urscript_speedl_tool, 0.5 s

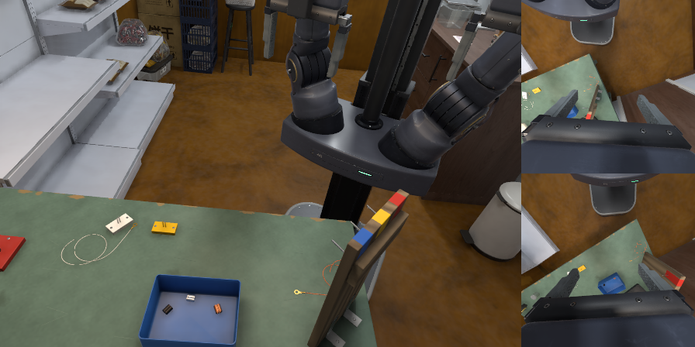R 86 225 568, 0 100 0, 87 0 -50, 110. L 361 194 459, 0 100 0, 87 0 -49, 110. Base. Camera 634, 5 65 76, 100 -8 0

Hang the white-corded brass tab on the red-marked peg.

speedl(in_tool([0.000, 0.003, 0.000, 0.00, 0.00, 0.00]), a=5) # right
rq_move(0) # right
speedl(in_tool([0.000, 0.003, 0.001, 0.00, 0.00, 0.00]), a=5) # left
rq_move(0) # left
set_base([0.000, -0.022, 0.057])
